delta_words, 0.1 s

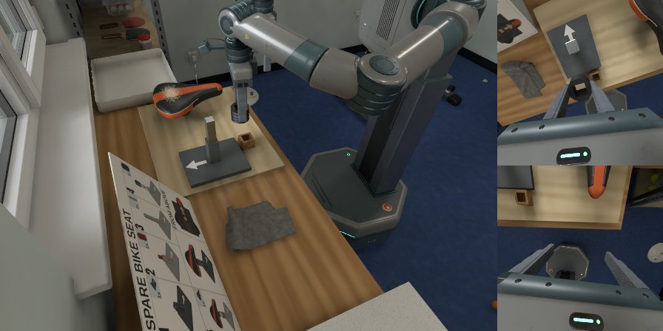R 44 542 1069, 0 100 0, -27 0 96, 128. L -25 539 743, 1 100 1, -17 -1 98, 50. Base. Camera 747, 0 72 70, 100 0 0

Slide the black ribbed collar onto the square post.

R right 0 tipaway 0 L left 55 up 33 near 12 ccw 3 close 10
